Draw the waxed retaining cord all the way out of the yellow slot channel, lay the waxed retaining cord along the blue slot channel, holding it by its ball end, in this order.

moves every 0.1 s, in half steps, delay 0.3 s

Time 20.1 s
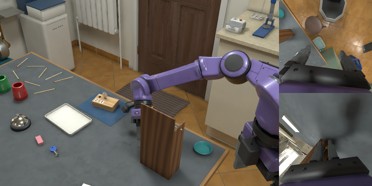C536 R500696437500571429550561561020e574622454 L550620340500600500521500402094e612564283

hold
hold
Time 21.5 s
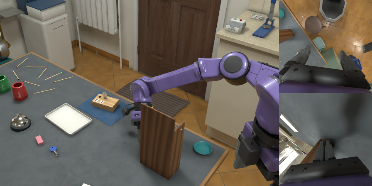C536 R500696437499571430550561561008e574623454 L550620340500600500521500402094e612564283

R439466555516528530500
R439456555516528530500
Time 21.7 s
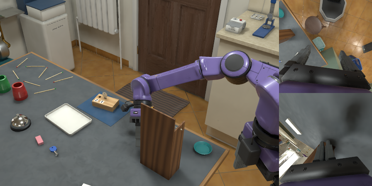C536 R497695439492572431550562560008e574623455 L550620340500600500521500402094e612564283

R441446557516530530500
R441432557517528528500
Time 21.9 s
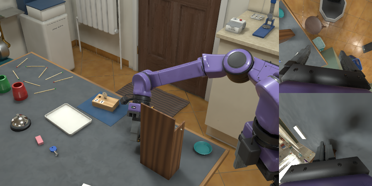C536 R490692446477575438549564559008e578621458 L550620341500600500521500402094e612564283

R445418555517528528500
R452404551516526527500
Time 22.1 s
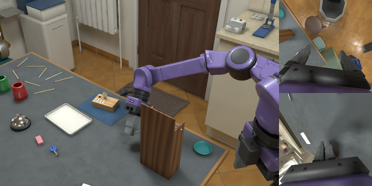C536 R486688450468575442548566558008e579621459 L550620340500600500521500402094e612564283

R459394544513524524500
R470386533510518518500
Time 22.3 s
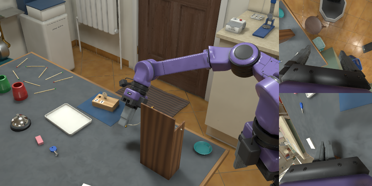C536 R480682455456575450548567557008e582619461 L550620340500600500521500402094e612564283

R480382523507512513500
R492380511504506507500
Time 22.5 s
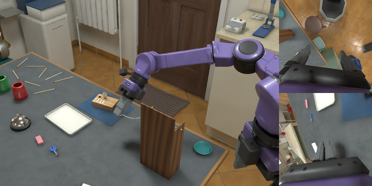C536 R476673460446573457547568557008e584617462 L550620340500600500521500402094e612564283

R501382501
R508386492
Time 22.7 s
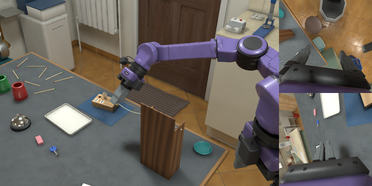C536 R473662463440571463546569556008e587614464 L550620340500600500521500402094e612564283

R511394486
R510404476e510460490
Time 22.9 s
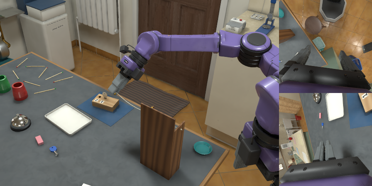C536 R473648464438570465545569556008e589610464 L550620340500600500521500402094e612564283

R506414466
R496432451
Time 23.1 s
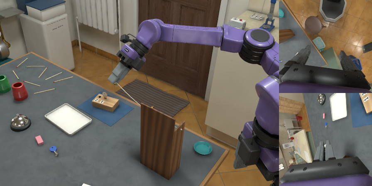C536 R473640463438570465545569556008e589608464 L550620340500600500521500402094e612564283

R484450442
R480472449
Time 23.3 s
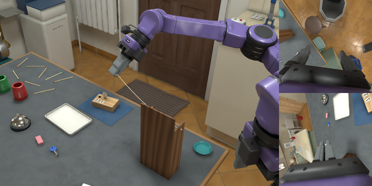C536 R474629460438570465545569556008e590603462 L550620340500600500521500402094e612564283

R482488465
R489498483
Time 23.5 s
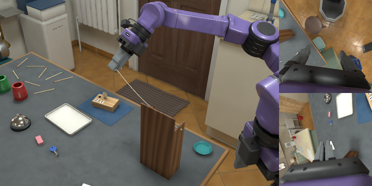C536 R473624455438570465546569556008e589600461 L550620340500600500521500402094e612564283

R496498493
hold
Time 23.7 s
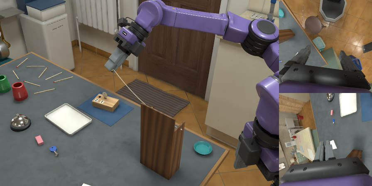C536 R472623452438570465546569556008e588599460 L550620340500600500521500402094e612564283

hold
hold
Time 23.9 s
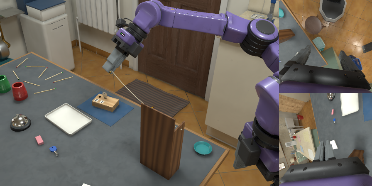C536 R471623450438570465546569556008e587598459 L550620340500600500521500402094e612564283

hold
hold
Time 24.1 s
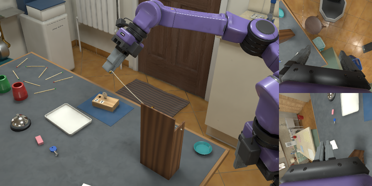C536 R471622450438570465546569556008e587598459 L550620340500600500521500402094e612564283

R494514503
R489530509
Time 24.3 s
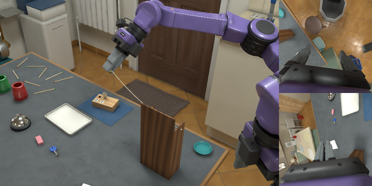C536 R471622450438570465546569556008e587598459 L550620340500600500521500402094e612564283

R482550513
R480562514
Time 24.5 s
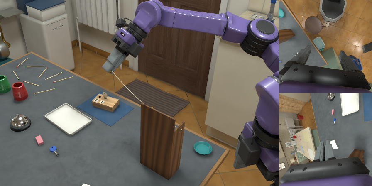C536 R471623450438570465546569556008e587598459 L550620340500600500521500402094e612564283

R482568513
R484570513
